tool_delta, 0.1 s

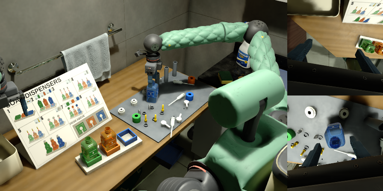R 40 826 1251, 0 100 0, 30 0 95, 72. L -456 639 741, 0 100 0, 80 0 61, 110. Camera 1776, 0 59 81, 100 1 0

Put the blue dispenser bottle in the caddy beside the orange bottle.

R501500522500500500500 L500500500500500500500
